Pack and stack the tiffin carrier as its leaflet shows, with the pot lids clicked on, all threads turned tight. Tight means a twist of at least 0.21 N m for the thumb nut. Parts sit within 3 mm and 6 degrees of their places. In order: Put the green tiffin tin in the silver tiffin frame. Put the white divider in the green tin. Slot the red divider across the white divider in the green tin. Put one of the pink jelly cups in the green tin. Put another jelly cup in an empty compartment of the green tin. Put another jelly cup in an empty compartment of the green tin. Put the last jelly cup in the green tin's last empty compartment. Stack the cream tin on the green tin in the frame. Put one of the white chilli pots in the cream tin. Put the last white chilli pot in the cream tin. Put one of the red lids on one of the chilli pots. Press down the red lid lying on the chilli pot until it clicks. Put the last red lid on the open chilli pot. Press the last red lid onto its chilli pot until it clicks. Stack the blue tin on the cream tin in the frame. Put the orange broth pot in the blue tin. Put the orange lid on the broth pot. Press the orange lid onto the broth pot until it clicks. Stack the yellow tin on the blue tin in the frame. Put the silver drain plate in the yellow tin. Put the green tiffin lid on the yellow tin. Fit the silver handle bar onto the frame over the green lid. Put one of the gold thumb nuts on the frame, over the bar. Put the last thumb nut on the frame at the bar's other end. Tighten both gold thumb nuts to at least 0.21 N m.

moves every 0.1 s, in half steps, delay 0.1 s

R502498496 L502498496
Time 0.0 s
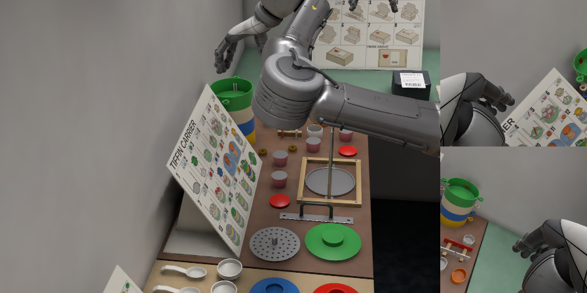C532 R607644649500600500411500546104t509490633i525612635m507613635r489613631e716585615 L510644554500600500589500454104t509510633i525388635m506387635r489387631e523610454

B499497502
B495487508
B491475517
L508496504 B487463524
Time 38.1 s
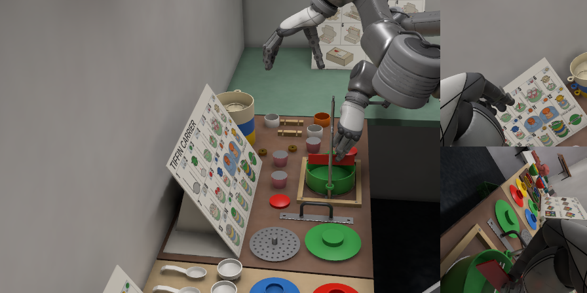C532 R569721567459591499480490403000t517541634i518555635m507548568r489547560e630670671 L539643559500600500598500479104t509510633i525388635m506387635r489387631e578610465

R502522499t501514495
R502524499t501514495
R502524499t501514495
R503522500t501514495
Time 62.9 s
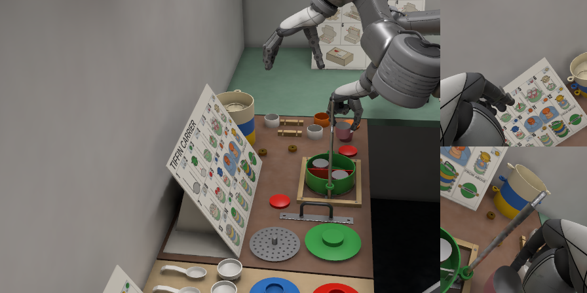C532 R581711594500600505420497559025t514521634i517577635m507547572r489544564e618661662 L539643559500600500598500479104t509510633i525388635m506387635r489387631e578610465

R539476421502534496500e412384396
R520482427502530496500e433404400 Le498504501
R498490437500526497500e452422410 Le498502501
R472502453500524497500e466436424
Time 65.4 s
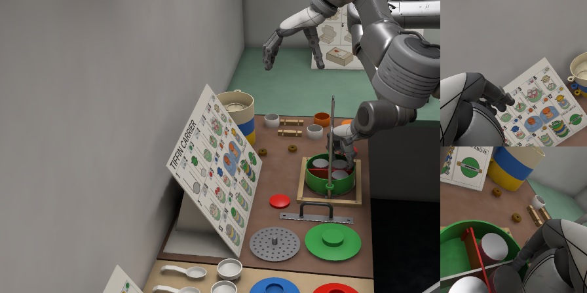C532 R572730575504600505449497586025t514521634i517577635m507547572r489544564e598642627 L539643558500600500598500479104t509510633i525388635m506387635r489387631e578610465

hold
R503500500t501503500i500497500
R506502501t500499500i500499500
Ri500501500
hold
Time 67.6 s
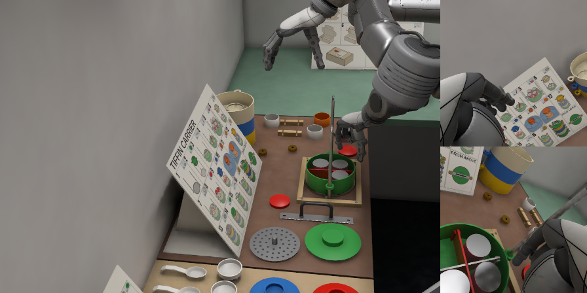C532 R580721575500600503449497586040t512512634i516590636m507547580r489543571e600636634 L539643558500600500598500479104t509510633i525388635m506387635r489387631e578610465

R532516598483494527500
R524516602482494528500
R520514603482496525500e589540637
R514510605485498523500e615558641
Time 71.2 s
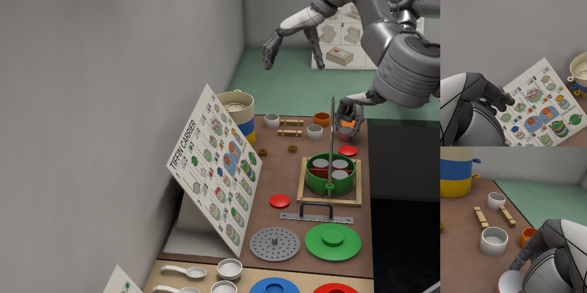C532 R585733624473595485445497584025t514521634i516576636m507547579r489544570e644654685 L539643559500600500598500479104t509510633i525388635m506387635r489387631e578610465

R496472498t500507499m500500497r500500497
R478458495t500506499i500494499m500500497r500500497
R458446490t500506499m500500497e475460489
R439436483t500506499m500500497r500501498e464456481
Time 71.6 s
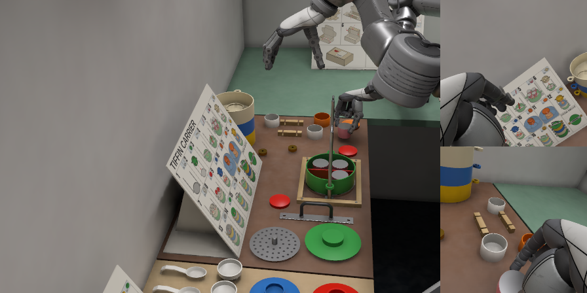C532 R582727624473595485445498584024t514521634i516576636m507547574r489544566e642649685 L539643559500600500598500479104t509510633i525388635m506387635r489387631e578610465

R428430476e456456474
R424430467e449458467
R425434458e443464459 Le500500500
R428440447500502500500t500506500m500501500r500501499e438470450
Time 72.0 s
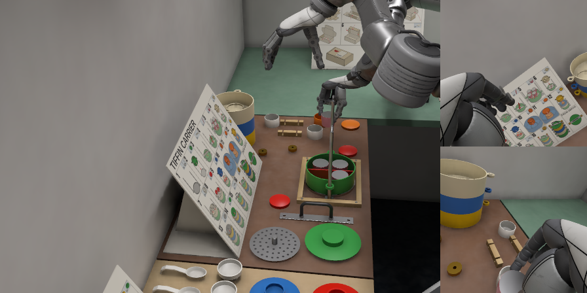C532 R566713619473595485445498584024t514521634i516576636m507547572r489545564e632640678 L539643559500600500598500479104t509510633i525388635m506387635r489387631e578609465

R432446436t499506500i501493499e435476442
R438452424501504502500t499506499e430482433
R449460415t499506499e431490425
R462474407501504502500t499507499e433498418
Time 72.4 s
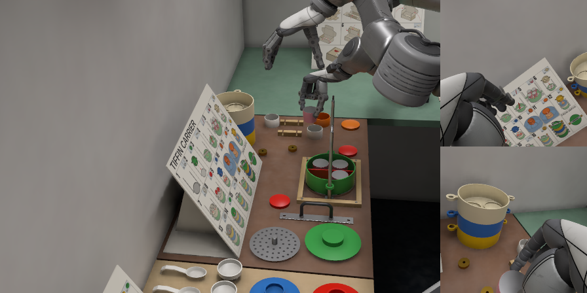C532 R552702605473595486447498585025t514521634i516576636m507548571r489545563e618635664 L539643559500600500598500479104t509510633i525388635m506387635r489387631e578609465

R474484399t499507499e436502413
R493500394t499507499e443512415
R510514396t499506499e451522418
R524526403498500501500t499506499e458532423
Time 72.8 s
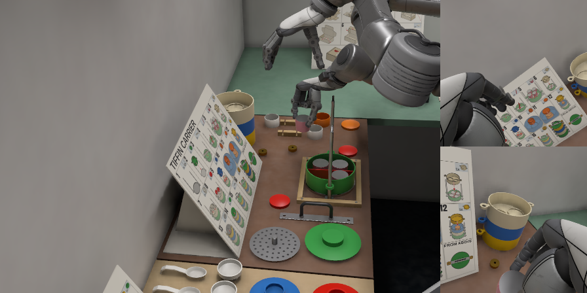C532 R547701583472595487448497586025t514521634i516576636m507548572r489546563e605637646 L539644558500600500598500479104t509510633i525388635m506387635r489387631e578609465

R533536411t499506499e468536426 Le497508503
R537550428t499507499e476542439
R535558448t499507499e485550453
R522550474t499507499e493540472
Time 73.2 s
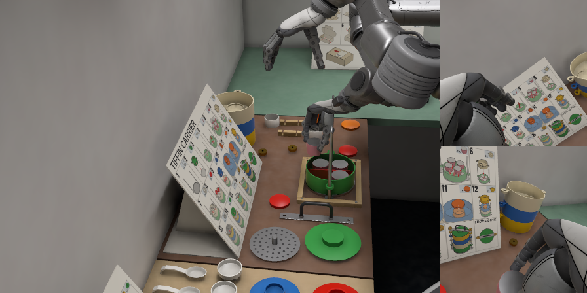C532 R553710565472595486448497586025t514521634i516576636m507548572r489545563e600646633 L539644558500600500598500479104t509510633i525388635m506387635r489387631e578610465

R511540491t499507499e498528488
R504522499t499507499
R503506500t498507499i501494499
R504498502t498507499
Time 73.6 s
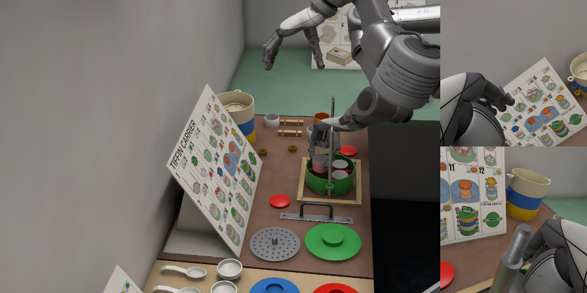C532 R555717563472595486448497586025t514521634i516576636m507548572r489545563e599650631 L539643558500600500598500479104t509510633i525388635m506387635r489387631e578610465

Rt498507499
Rt498507499
R499500506503500497500t498507499
R499500508505500493500t498507499
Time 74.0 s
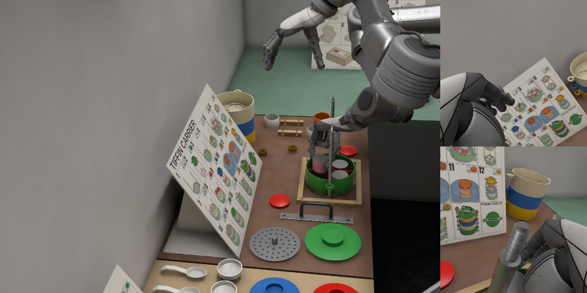C532 R555718563472595486448497586025t514521634i516576636m507548572r489545563e599649631 L539643558500600500598500479104t509510633i525388635m506387635r489387631e578610465

R498500510505500493500t498507499
R499500511505500493500t498507499
R499502511505500493500t498507499
R498502510505500493500t498506499
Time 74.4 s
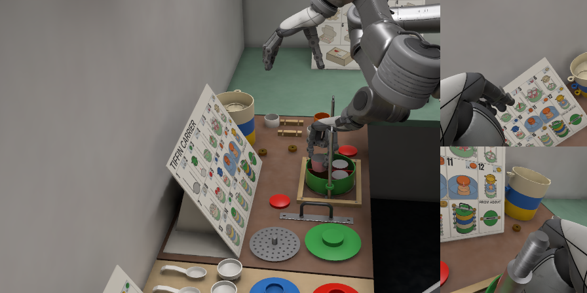C532 R555718565477597490448497585025t514521634i516576636m507548572r489545563e599649631 L539643558500600500598500479104t509510633i525388635m506387635r489387631e578610465

R501500507t498506499
Rt498507499
Rt498507499
Rt498507499
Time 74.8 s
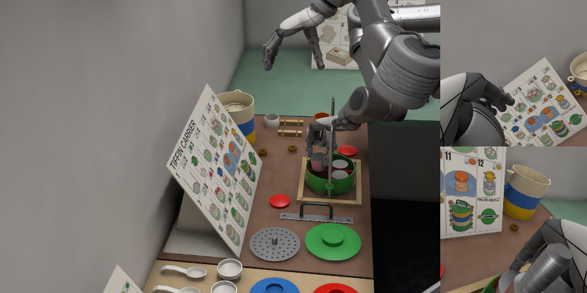C532 R554719567480598491448497585025t514521634i516576636m507548572r489545563e599648631 L539643558500600500598500479104t509510633i525388635m506387635r489387631e578610465

Rt498506499
Rt498506499
Rt498507499
R503498503t498507499
Rt498507499
Rt498506499
Rt498506499
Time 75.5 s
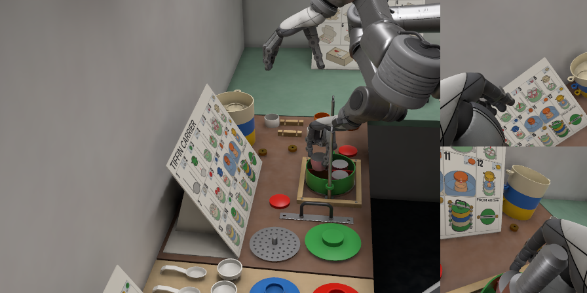C532 R554719567480598491448497585025t514521634i516576636m507548572r489545563e599648632 L539643558500600500598500479104t509510633i525388635m506387635r489387631e578610465

Rt498507499
R503498497t498507499
R504498492t498507499
R505500488t498506499
R504500486t498506499
R504498486t498507499
